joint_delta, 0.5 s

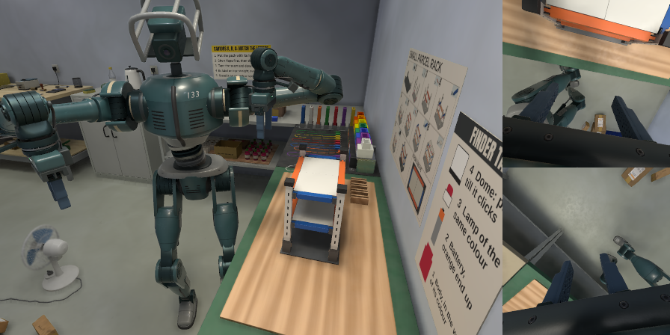R joints 98 38 -81 83 -85 104 -85, 519 -209 305, 0 0 -100, -75 -66 0, 41. L joints 121 79 -81 137 -56 111 -47, 249 288 352, 1 0 -100, 93 -37 1, 80. Torso joints 422. Base. Camera 1091 194 645, -89 5 -45, 7 100 -3

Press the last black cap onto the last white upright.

R500500500500500500500501 L523496525517556514545500 B500500500
